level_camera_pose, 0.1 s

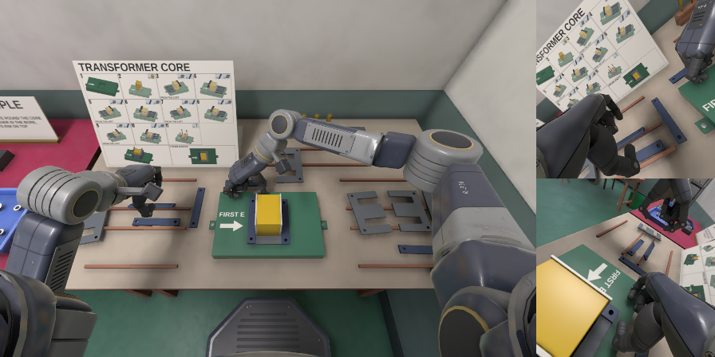R -59 558 325, 4 98 -20, -99 1 -16, 22, tips 17 21 106, 17 73 107, 6 43 74, -10 40 66, -22 39 60. L -269 479 275, 1 100 0, 1 0 -100, 28, tips 16 -17 106, 16 -77 107, 7 -44 74, -10 -40 66, -22 -39 60. Base. Head 0 55. Camera 592, 0 82 57, 100 0 0
R485640331504598480401501484022t500500500i500500500m500500500r500500500l500500500 L433620319501600500501500400028t500500500i500500500m500500500r500500500l500500500 B500500500 E500500

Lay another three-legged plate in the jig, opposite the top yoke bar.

R493637333501598479400500496027t500496500i500503500 L433620319500600500501500400028
